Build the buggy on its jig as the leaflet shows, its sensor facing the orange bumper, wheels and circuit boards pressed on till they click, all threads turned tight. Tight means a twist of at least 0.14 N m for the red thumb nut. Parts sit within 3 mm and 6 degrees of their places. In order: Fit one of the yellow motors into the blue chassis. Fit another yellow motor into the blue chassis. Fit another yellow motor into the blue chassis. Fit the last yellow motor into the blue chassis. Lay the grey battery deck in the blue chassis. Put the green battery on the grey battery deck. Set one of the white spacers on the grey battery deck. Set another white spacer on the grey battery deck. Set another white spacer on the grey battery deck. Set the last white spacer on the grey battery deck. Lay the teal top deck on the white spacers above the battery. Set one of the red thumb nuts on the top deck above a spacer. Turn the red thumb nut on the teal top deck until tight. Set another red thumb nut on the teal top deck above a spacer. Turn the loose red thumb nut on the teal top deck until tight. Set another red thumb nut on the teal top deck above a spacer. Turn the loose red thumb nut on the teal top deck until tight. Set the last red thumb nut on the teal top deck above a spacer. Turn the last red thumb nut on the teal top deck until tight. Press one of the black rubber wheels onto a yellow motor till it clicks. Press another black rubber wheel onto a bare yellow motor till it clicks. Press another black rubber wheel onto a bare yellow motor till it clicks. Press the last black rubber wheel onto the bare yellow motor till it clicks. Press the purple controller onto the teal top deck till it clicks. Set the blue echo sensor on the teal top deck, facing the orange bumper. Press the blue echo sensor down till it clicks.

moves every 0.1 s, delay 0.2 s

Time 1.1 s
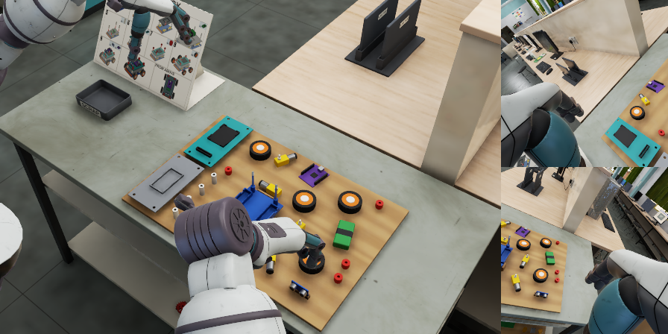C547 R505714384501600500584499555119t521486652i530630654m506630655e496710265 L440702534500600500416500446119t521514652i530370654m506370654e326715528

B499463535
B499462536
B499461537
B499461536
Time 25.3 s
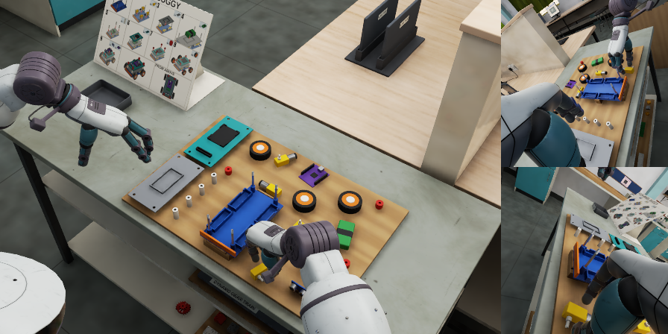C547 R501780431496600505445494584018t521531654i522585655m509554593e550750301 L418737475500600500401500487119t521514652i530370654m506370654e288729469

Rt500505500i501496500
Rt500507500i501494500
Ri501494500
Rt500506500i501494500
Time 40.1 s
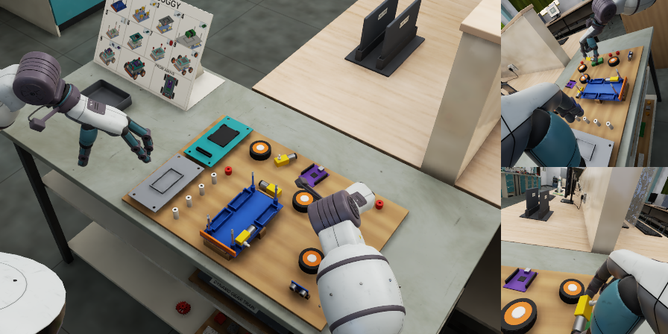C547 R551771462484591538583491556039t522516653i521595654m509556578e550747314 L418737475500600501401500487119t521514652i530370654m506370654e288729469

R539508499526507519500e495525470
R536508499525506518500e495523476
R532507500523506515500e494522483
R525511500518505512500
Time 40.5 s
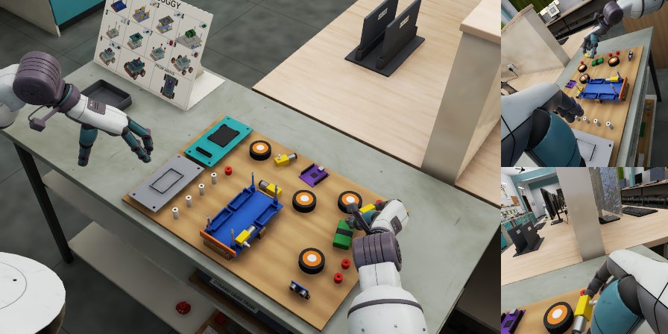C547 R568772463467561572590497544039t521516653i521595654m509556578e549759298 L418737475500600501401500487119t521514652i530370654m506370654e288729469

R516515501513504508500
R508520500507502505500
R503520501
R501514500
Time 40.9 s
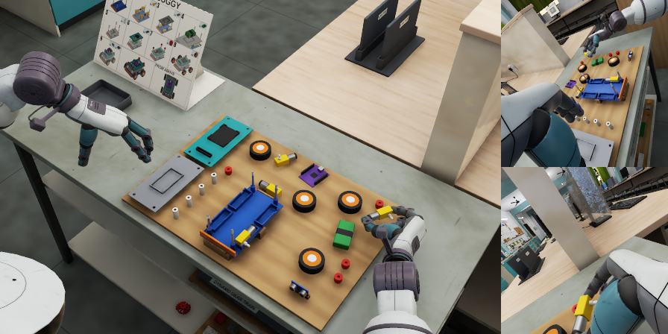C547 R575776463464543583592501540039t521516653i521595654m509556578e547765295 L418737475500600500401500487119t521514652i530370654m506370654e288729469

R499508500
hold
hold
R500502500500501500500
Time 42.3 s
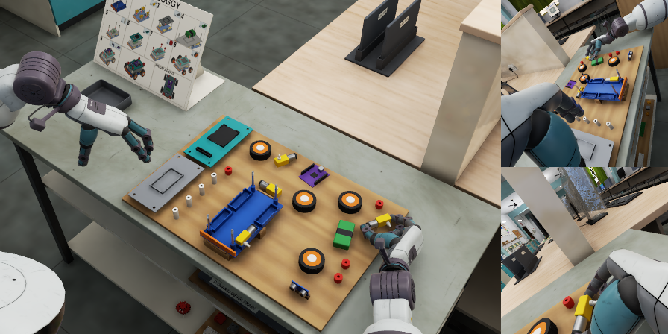C547 R575783464465542584592500538039t521516653i521595654m509556578e545771295 L418737475500600500401500487119t521514652i530370654m506370654e288729469

Rt501500500i500499500
Rt500499500i500501500
hold
Rt500499500i500501500
hold
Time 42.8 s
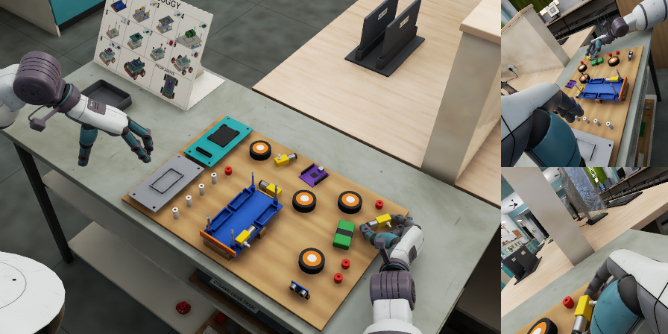C547 R575783464465542584592500538043t521514653i521597655m509556578e545771295 L418737475500600500401500487119t521514652i530370654m506370654e288729469

Rt500495500i500505500m500500501
Rt500493500i500510500m500499506
Rt500495500m500499507
Rt500498500m500500507
Rt500501500m500500507
Rm500500507
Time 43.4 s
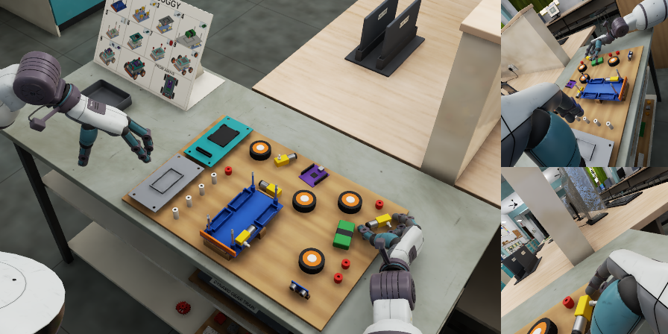C547 R575783464465542584592500538053t521508653i521607655m509555585e545771295 L418737475500600500401500487119t521514652i530370654m506370654e288729469

Rm500499506
hold
hold
R500493500
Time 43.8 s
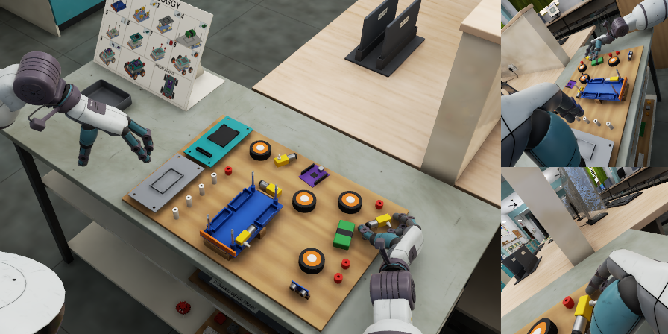C547 R575783464465542584592500538051t521509653i521607655m509554593e545771295 L418737475500600500401500487119t521514652i530370654m506370654e288729469

R500485500
R500480500499498498500
R500482501497495495500
R502488502496489491500
R502494502495484487500t500502500i500498500e508471505
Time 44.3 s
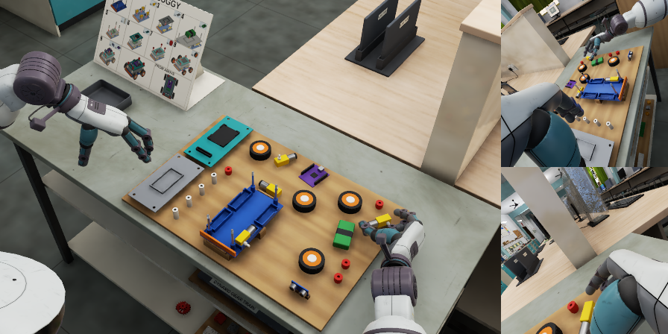C547 R575778464465543583592500539051t521509653i521607655m509554593e546768296 L418737475500600500401500487119t521514652i530370654m506370654e288729469

R502497502494483485500t500506500i500495500e507472507
R502496503494483484500t500509500i500491500
R501496503493481484500t500511500i500490500
R500497504493479483500t501511500i501489500
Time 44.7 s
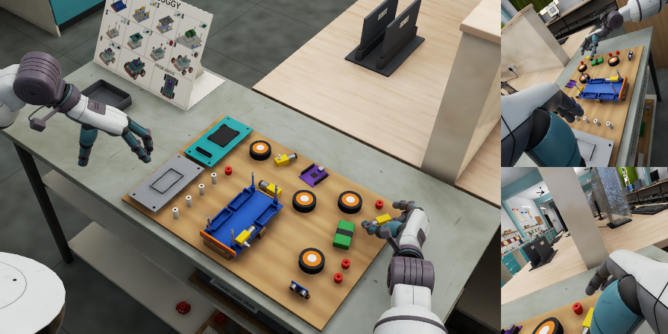C547 R575775464458557570580486559046t521512653i521604655m509554593e549757299 L418737475500600501401500487119t521514652i530370654m506370654e288729469

R500496504493478481500t500510500i501489500
R499496504492477480500t500509500i501490500
R499496504492477479500t500508500i500495500e500489533
R498496504492477479500t500502500i500496500
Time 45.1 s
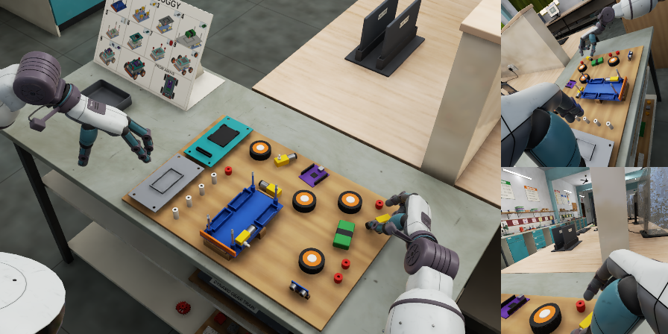C547 R575774465457574551553476581027t521525653i522590655m509554593e549756310 L418737475500600501401500487119t521514652i530370654m506370654e288729469

R498496504492477480500t500503500
R498497504491477480500i500496499m500500499
R498497504491477480500t501500500i500499500m499500500
R497497504491477479500t500501500m500500501
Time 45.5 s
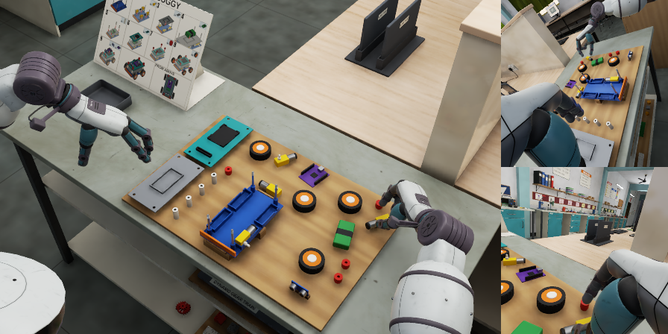C547 R575774465466589531521475595020t521530653i522586655m509554593e548752320 L418737475500600501401500487119t521514652i530370654m506370654e288729469

R496498504492478481500m500500501
R497498503493482484500e495482523
R498500502495487488500
R500505501497492493500
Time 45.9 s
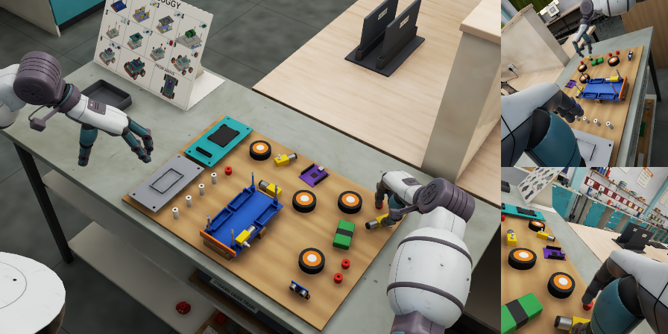C547 R575773466489599510479487597018t521531653i523585655m509554593e546744336 L418737475500600501401500487119t521514652i530370654m506370654e288729469

R500509500498496497500
hold
hold
hold
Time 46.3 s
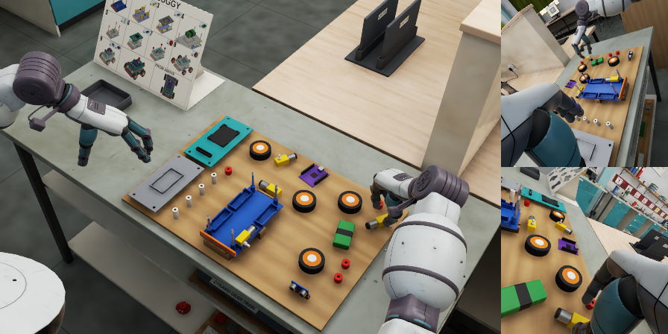C547 R575775466497600506468494594018t521531653i523585655m509554593e545743338 L418737475500600500401500487119t521514652i530370654m506370654e288729469

hold
R500506500
R500512500500501500500
R500515500
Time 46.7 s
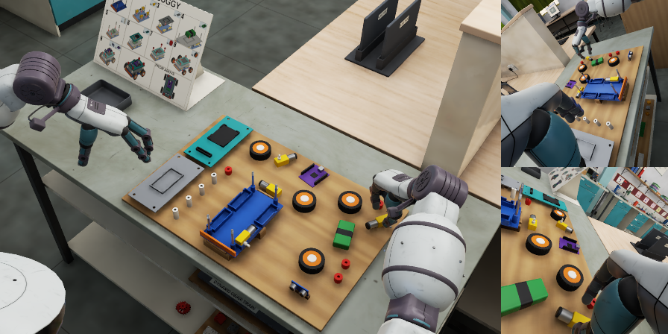C547 R575775466497600506468494595018t521531653i523585655m509554593e545743338 L418737475500600500401500487119t521514652i530370654m506370654e288729469

R500512500
R500507500
hold
hold
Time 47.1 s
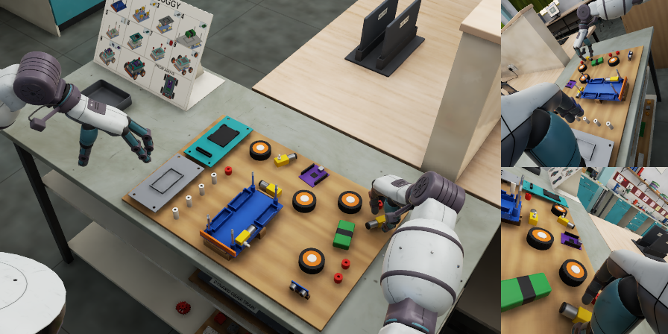C547 R575780466497600506469494595018t521531653i523585655m509554593e545746338 L418737475500600500401500487119t521514652i530370654m506370654e288729469

Rt500502500i500498500
Rt500505500i501495500
Rt500505500
Rt500505500i501495500
Rt500505500i500495500
Rt500504500
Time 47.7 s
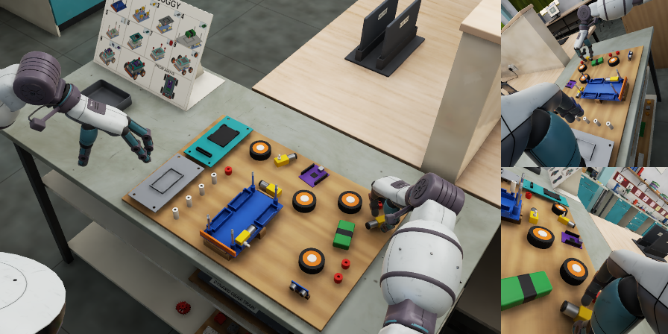C547 R575781466497600506469494595012t521535653i523581655m509554593e545746337 L418737475500600500401500487119t521514652i530370654m506370654e288729469

Rt500505500i500495500
Rt499500500i501495500
Rt500503499i500497499m500500499
R500500500t501509497i501493497m500500497
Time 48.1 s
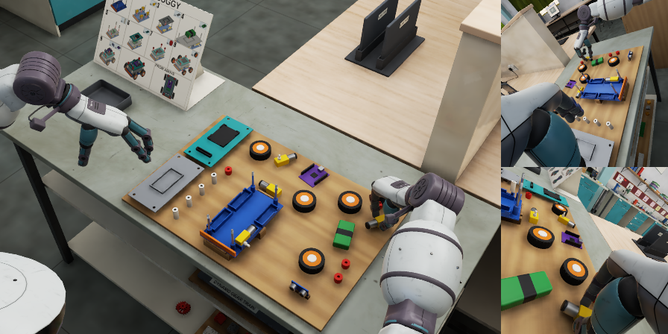C547 R575781466497600506469494595006t522539654i524577655m509554593e545746337 L418737475500600500401500487119t521514652i530370654m506370654e288729469

Rt502515496i502489496m500499496
Rt501514496i502488496m500500496
Ri502487496m500500496
Rt501513496m500500496
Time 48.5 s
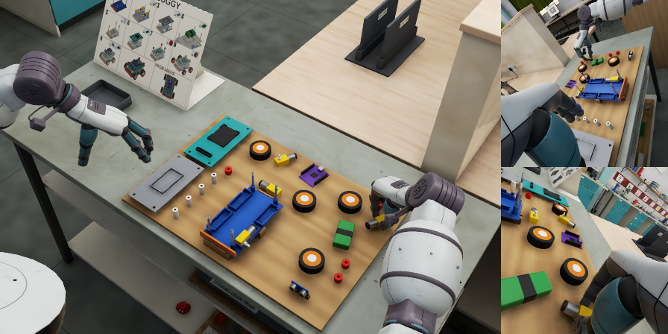C547 R575781466497600506469494595004t522541653i524575654m509554591e545746337 L418737475500600500401500487119t521514652i530370654m506370654e288729469

Rm500500496
Rm500500496
hold
Rm500500496
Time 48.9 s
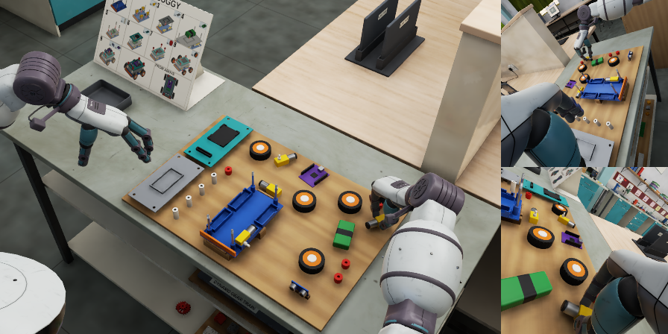C547 R575781466497600506469494595003t521541653i524575654m509554586e545746337 L418737475500600500401500487119t521514652i530370654m506370654e288729469

hold
Rm500500497
R500496500t502513496m500501498
R500491500
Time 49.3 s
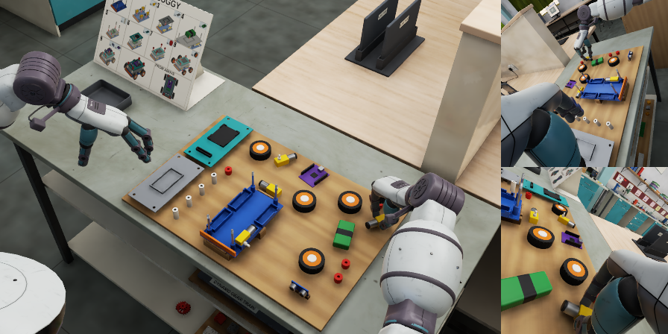C547 R575781466497600506469494595003t521541653i524575654m509554581e545746337 L418737475500600500401500487119t521514652i530370654m506370654e288729469

R500482500
R500475500e501484503
R500468500
R499465500
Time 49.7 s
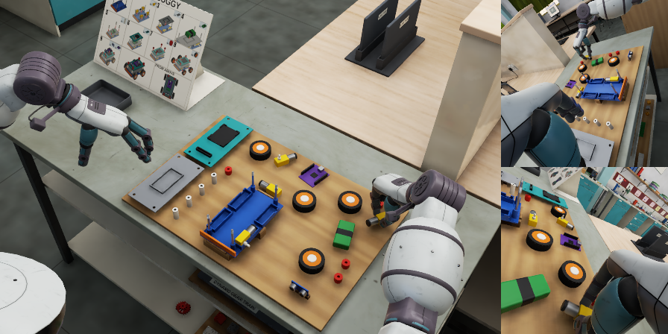C547 R575776466497600506469494595004t522541653i524575654m509555579e545743338 L418737475500600500401500487119t521514652i530370654m506370654e288729469

R493466500500498500500
R485469501500496500500
R471475501500494500500
R456483502499491500500e501493498
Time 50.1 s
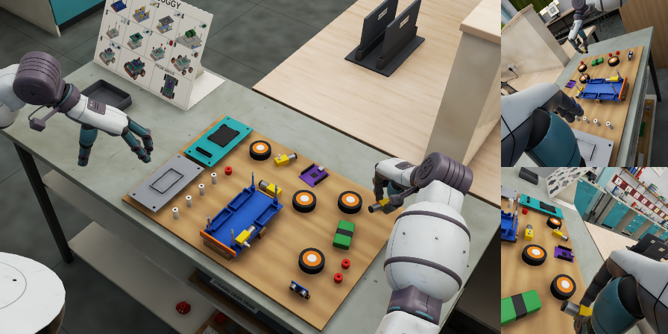C547 R574763466497600506468494594004t522541653i524575654m509555579e545738339 L418737475500600500401500487119t521514652i530370654m506370654e288729469

R444492502499488500500
R437496503499487500500
R435500503499486500500
R434500503500486500500e498504506
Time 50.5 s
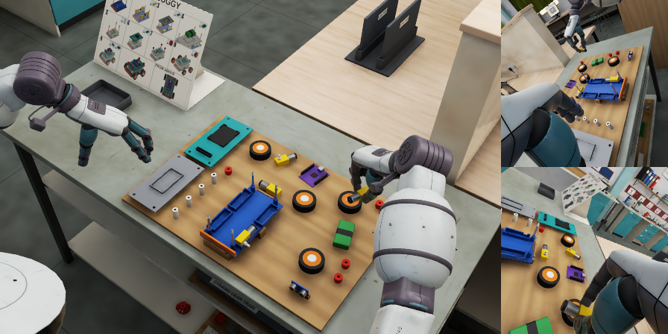C547 R557756467497600505456494590004t522541653i524575654m509555579e545735338 L418737475500600500401500487119t521514652i530370654m506370654e288729469

R433501502500486501500e497503508
R434500502499486501500e495503512
R439504502499487501500e495505513
R447508502499488501500
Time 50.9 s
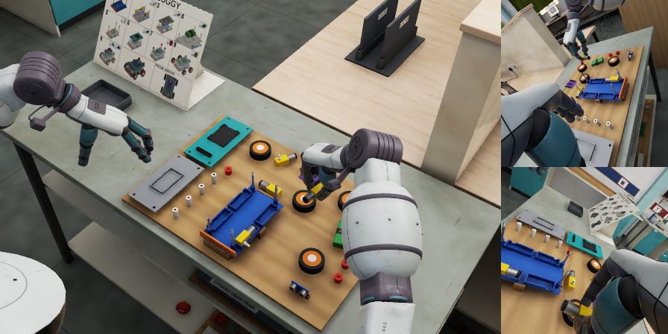C547 R530755468498600504440495580004t522541653i524575654m509555579e545737340 L418737475500600500401500487119t521514652i530370654m506370654e288729469

R462516502499491501500
R476523501500495501500
R488528500500498501500
R496528499
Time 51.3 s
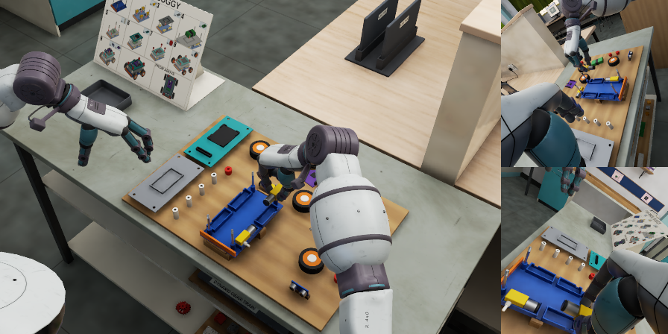C547 R508759468497600503427496569004t522541653i524575654m509555579e543740345 L418737475500600500401500487119t521514652i530370654m506370654e288729469

R500520500
R500513500e500504499
R500505500e500500500
Re500499500
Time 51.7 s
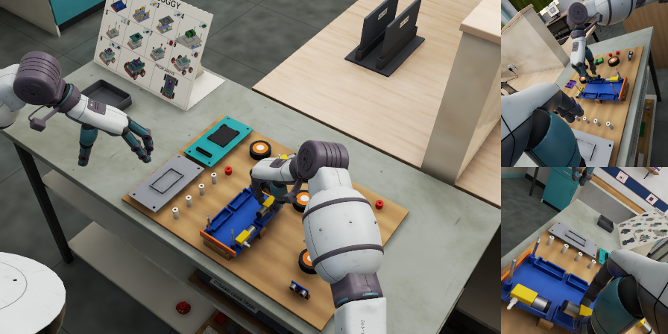C547 R505769468497600502426496567004t522541653i524575654m509555579e542746345 L418737475500600500401500487119t521514652i530370654m506370654e288729469

hold
hold
hold
R500501501499500499500
R501502501498500497500
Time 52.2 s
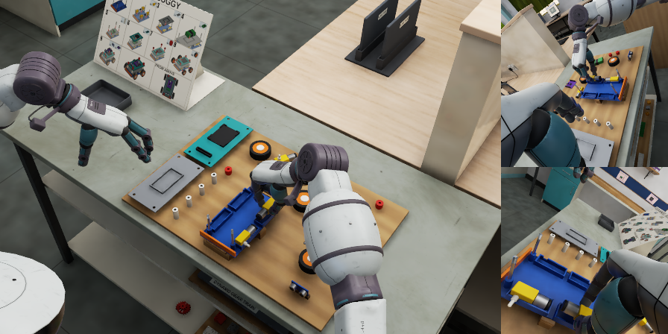C547 R505771468496600502426496567004t522541653i524575654m509555579e542746344 L418737475500600500401500487119t521514652i530370654m506370654e288729469

R500503501
R500503500
R500505500
R501505500
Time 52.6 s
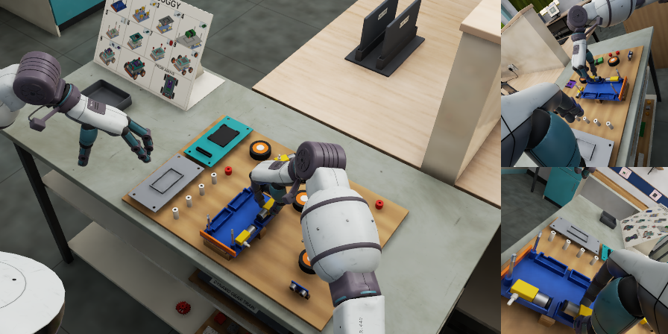C547 R505772468499600501426499567004t522541653i524575654m509555579e542745345 L418737475500600500401500487119t521514652i530370654m506370654e288729469

R500506500
R500505500
R500505500
R500504500
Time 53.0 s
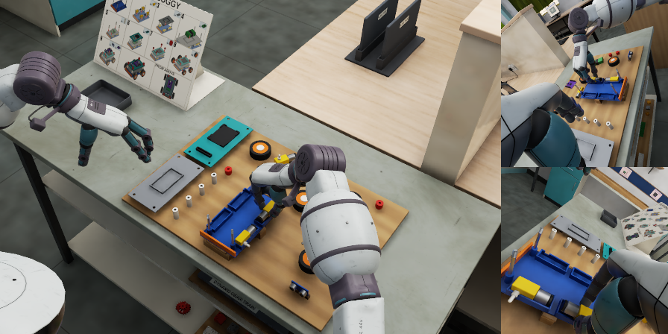C547 R505774468499600501426499567004t522541653i524575654m509555579e542746345 L418737475500600500401500487119t521514652i530370654m506370654e288729469

hold
R500500500
hold
hold
hold
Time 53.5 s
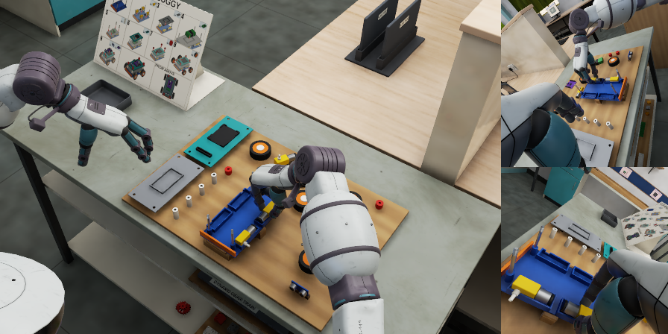C547 R505774468499600501426499567004t522541653i524575654m509555579e542747345 L418737475500600500401500487119t521514652i530370654m506370654e288729469

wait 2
Rt501508498i501492498
Rt500501500i500499500
Rt500499500i500501500
hold
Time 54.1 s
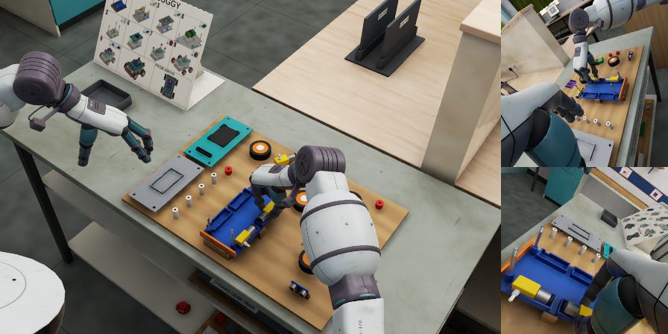C547 R505774468499600501426499567004t522541653i524576655m509555579e542747345 L418737475500600500401500487119t521514652i530370654m506370654e288729469

Rt500499500i500501500
hold
Rt500496500i499504500
hold
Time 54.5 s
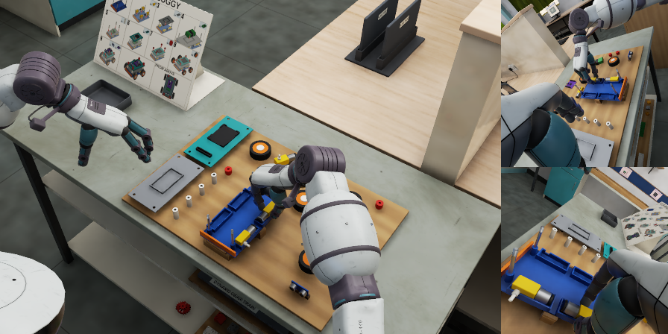C547 R505774468499600501426499567007t521539653i524577655m509555579e542747345 L418737475500600500401500487119t521514652i530370654m506370654e288729469

Rt501496499
Rt500498500m500500502
Rm500499509
Rm500500507
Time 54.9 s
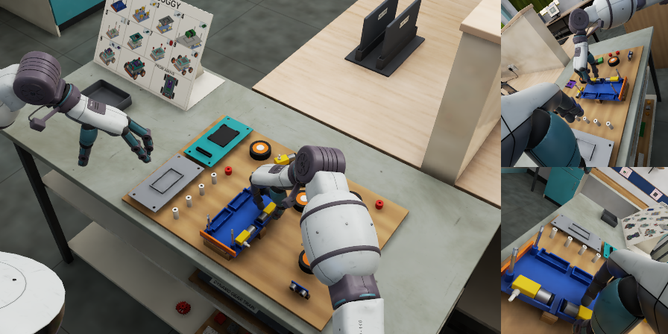C547 R505775468499600501426499567012t522535653i523581655m509555579e542747345 L418737475500600500401500487119t521514652i530370654m506370654e288729469

Rm500500504
Ri500501500m500500503
Rm500500503
R500499500
R500495500m500500503
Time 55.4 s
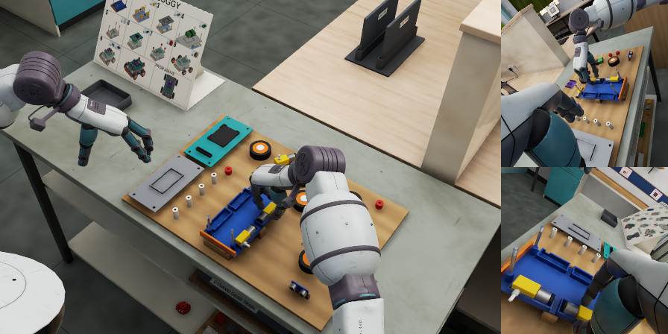C547 R505774468499600501426499567013t521534653i523581655m509555587e542747345 L418737475500600500401500487119t521514652i530370654m506370654e288729469

R500490500t500497500i499502500m500500503
R500483500t500493500i499506500
R500476500t500490500i499509500m500500502
R500469500t500489500i499511500
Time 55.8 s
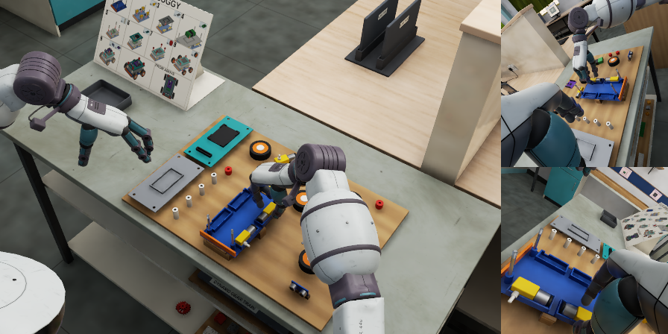C547 R505772468499600501426499567015t521533653i523583655m509554591e542745346 L418737475500600500401500487119t521514652i530370654m506370654e288729469

R500466500t500489500i499511500e499482506
R501466501500501501500t500489500i499511500e499481505
R502468504500504502500t500488500i500511500e499483504
R503475509500509505500t500491500i500509500e499490504
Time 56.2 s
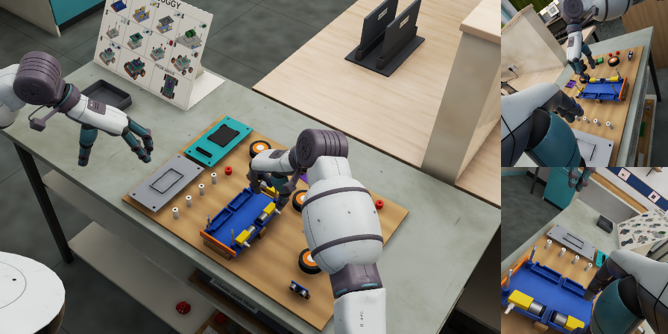C547 R505761468499600501426499567032t521522653i522595655m509554593e542741347 L418737475500600500401500487119t521514652i530370654m506370654e288729469

R505481514501515507500e500495501
R508490519502520510500e502501496
R509495522502524512500t500499500
R510499524502526513500
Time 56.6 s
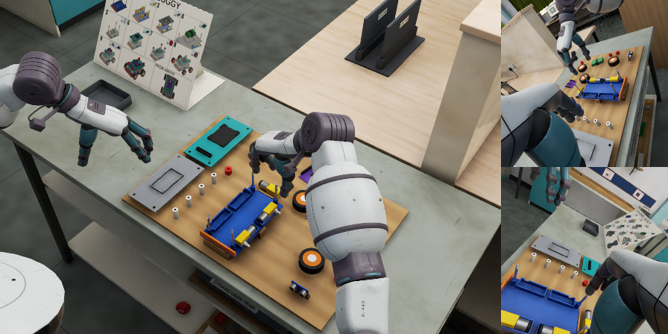C547 R506750472493600501435494576050t521510653i521606655m509554593e541736349 L418737475500600500401500487119t521514652i530370654m506370654e288729469

R510500525503527513500
R509501524503528513500
R509502523503528513500e503503492
R509501524503527513500e502500494
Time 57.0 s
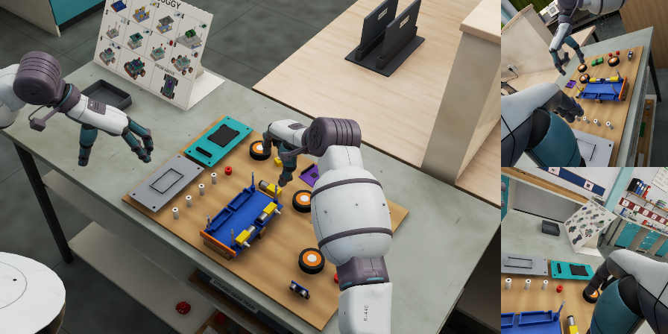C547 R510748483475596511474483595051t521509653i521607655m509554593e542739347 L418737475500600500401500487119t521514652i530370654m506370654e288729469

R509501524503527513500
R507502524503528513500
R507503523502528513500
R507502523503527513500
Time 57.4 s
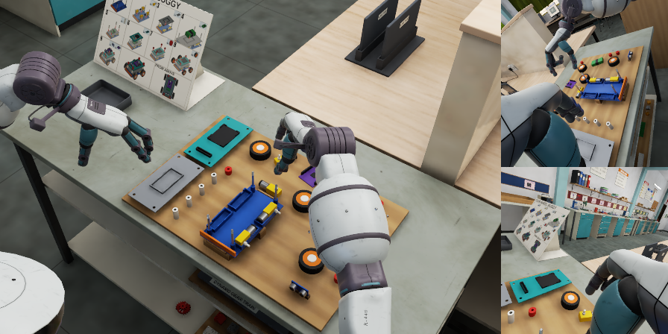C547 R512748493465591523510479597051t521509653i521607655m509554593e542738346 L418737475500600500401500487119t521514652i530370654m506370654e288729469

R507501524503527512500
R506502524502528512500e494500514
R506502524502528513500e493499516
R506503524502527513500
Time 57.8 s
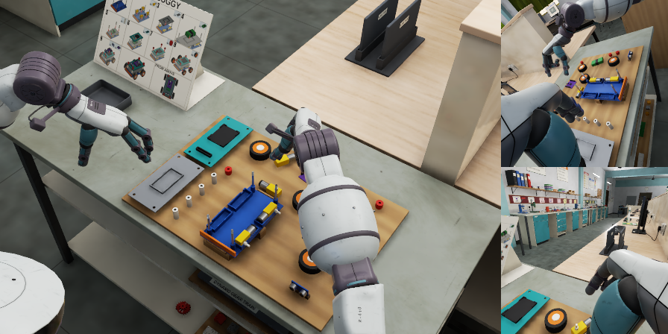C547 R516748505460581542555484582051t521509653i521607655m509554593e541739350 L418737475500600501401500487119t521514652i530370654m506370654e288729469

R506506523502526511500
R504511520502523509500
R502519515501518507500
R502527509501511505500
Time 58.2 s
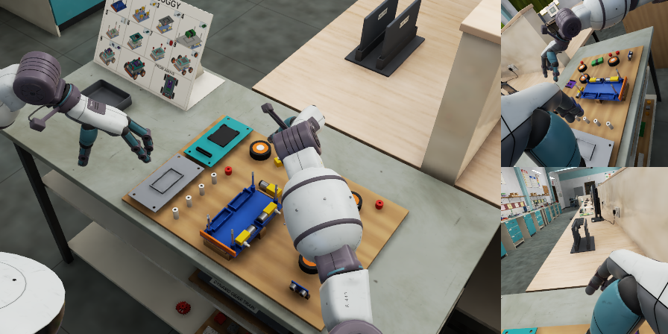C547 R518749514464574557581494559051t521509653i521607655m509554593e538740356 L418737475500600501401500487119t521514652i530370654m506370654e288729469

R501532505501506502500e496516504
R501535502e498516500
R499533501500501500500e499515498
R499530500e499514498
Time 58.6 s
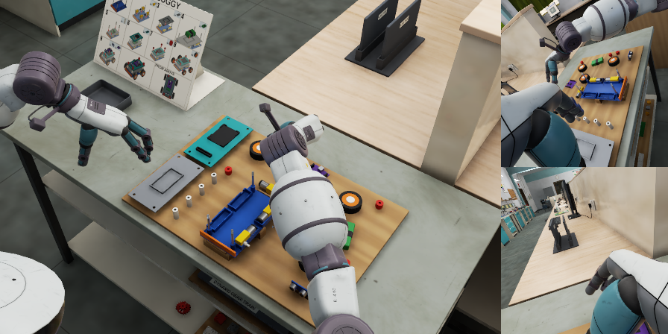C547 R520760519469570564590500543051t521509653i521607655m509554593e534748360 L418737475500600500401500487119t521514652i530370654m506370654e288729469

R500524499
R501516499
R500510500
hold
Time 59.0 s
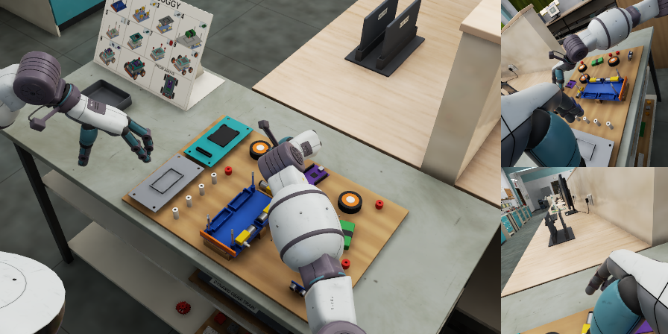C547 R519772519469570564590500543051t521509653i521607655m509554593e534753359 L418737475500600500401500487119t521514652i530370654m506370654e288729469

R500501500
hold
hold
R500506500
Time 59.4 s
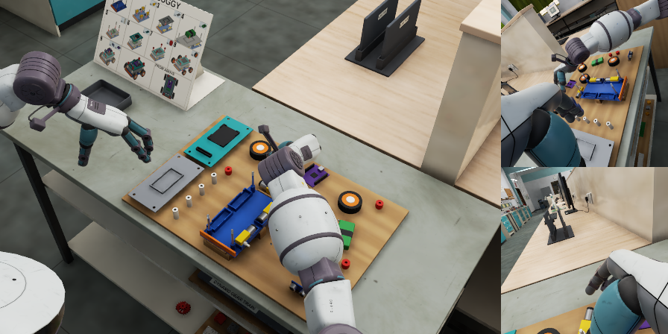C547 R519773519469570564590500543051t521509653i521607655m509554593e534754359 L418737475500600500401500487119t521514652i530370654m506370654e288729469

R500512500
R500517500499499500500
R500517500
R500515500500500500500e500505499
